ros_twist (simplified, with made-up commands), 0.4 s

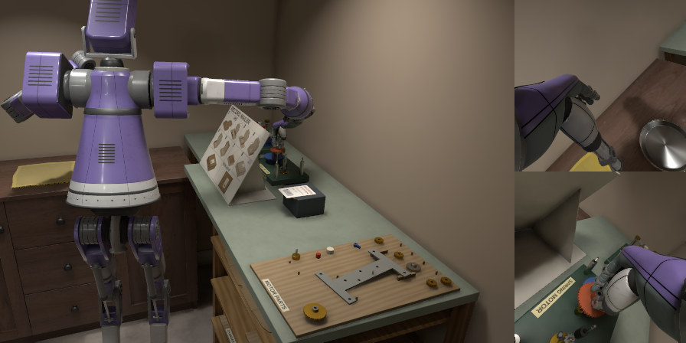R 317 -585 128, 3 7 -100, 86 50 6, 5, tips 14 35 124, 24 55 126, 6 55 125, -10 43 56. L 496 175 245, 0 0 -100, -100 0 0, 96, tips 15 12 123, 21 -106 124, 4 -106 125, -13 -107 122. Base. Camera -1345 -321 725, 91 -10 -39, -9 -99 4

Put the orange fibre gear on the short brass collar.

right_twist: {linear: {x: 0.000, y: 0.000, z: -0.008}, angular: {x: 0.00, y: 0.00, z: 0.00}}
right_gripper: {position: 0.000}
right_thumb: {thumb_x: 0.000, thumb_y: 0.000, thumb_z: 0.000}
right_index: {index_x: 0.000, index_y: 0.000, index_z: 0.000}
right_middle: {middle_x: 0.000, middle_y: 0.000, middle_z: 0.000}
right_ring: {ring_x: 0.000, ring_y: 0.000, ring_z: 0.000}
left_twist: {linear: {x: 0.000, y: 0.000, z: 0.000}, angular: {x: 0.00, y: 0.00, z: 0.00}}
left_gripper: {position: 0.096}
left_thumb: {thumb_x: 0.000, thumb_y: 0.000, thumb_z: 0.000}
left_index: {index_x: 0.000, index_y: 0.000, index_z: 0.000}
left_middle: {middle_x: 0.000, middle_y: 0.000, middle_z: 0.000}
left_ring: {ring_x: 0.000, ring_y: 0.000, ring_z: 0.000}
cmd_vel: {linear: {x: 0.000, y: 0.000}, angular: {z: 0.000}}
